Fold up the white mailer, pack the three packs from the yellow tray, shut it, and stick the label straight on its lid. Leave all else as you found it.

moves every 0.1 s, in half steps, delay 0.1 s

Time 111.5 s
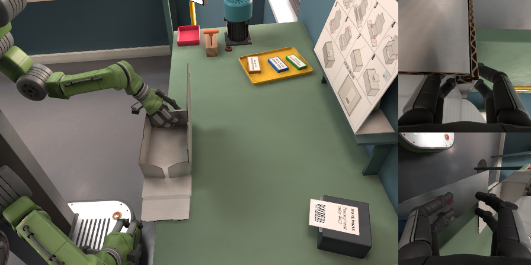C546 R437703343507570571506429570041t519471646i518528646m482528647r482472646e373648346 L463695450560580500500500600003t519511645i518491645m482491645r482511645e349653460

hold
hold
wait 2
L499500502500500500500
hold
hold
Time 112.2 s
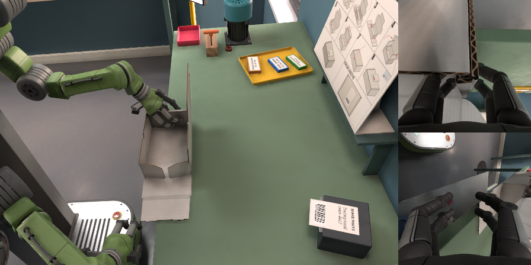C546 R437703343506571570506429570041t519471646i518528646m482528647r482472646e374648346 L463695450560580500500500600003t519511645i518491646m482491645r482511645e349653460

L497500501
Lt500489495i500517492m500515493r500484493
R502500501 Lt500498499i500503499m500503499r500497499
R504504500 Lt500501500i500499500m500499500r500501500
R506510500500502500500 Lt500501500i500499500m500499500r500501500
R504514500 Lt500502500i500499500m500499500r500501500
R502516501 Lt500502500i500498500m500498500r500502500
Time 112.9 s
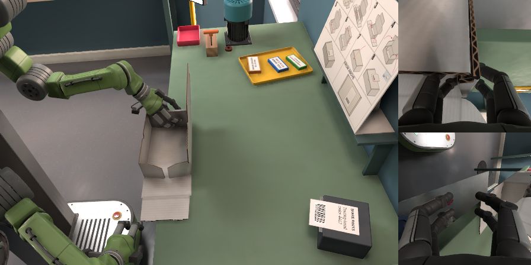C546 R439705343506571571507429570041t519471646i518528646m482528647r482472646e375649345 L463695450560580500500500600008t519513646i518489646m482489646r482513646e349653460

R500518500 L498500499499500502500t500508500i500490500m500490500r500508500
R497520501 L497502501502500507500t500514500i500484500m500484500r500514500
R497520501 L497504501503498516500t500518501i500481501m500481501r500518501
R497520501 L498502499505498532500t500518501i500481501m500481501r500519501
R500520500 L498496499508496546500t500518501i500481500m500481501r500519501
